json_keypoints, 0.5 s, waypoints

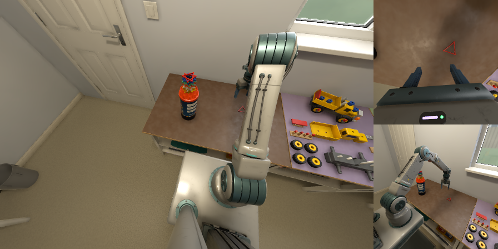R 619 -46 919, -10 -4 -99, 40 -91 0, 73. Base. Camera -13 166 1538, 47 12 -87, 24 -97 0
{"arm": {"points": [631.0, -40.4, 1038.2, 600.5, -3.0, 918.9, 638.1, -88.1, 918.9]}, "base": [0.0, 0.0, 0.000]}

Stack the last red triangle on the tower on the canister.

{"arm": {"points": [643.1, -108.8, 897.4, 619.2, -69.0, 777.4, 665.9, -149.5, 777.4]}}
